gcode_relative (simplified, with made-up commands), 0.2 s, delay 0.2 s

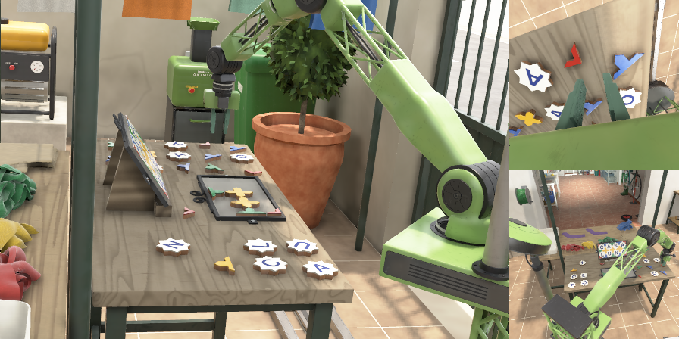R 969 -256 61, 0 0 -100, -72 -69 0, 30. Base. Camera -396 1800 699, 49 -82 -29, -84 -53 9

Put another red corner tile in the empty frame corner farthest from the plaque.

G91 G1 X15.2 Y-5.2 Z-10.0 A0.0 B0.0 C0.5 S19.4
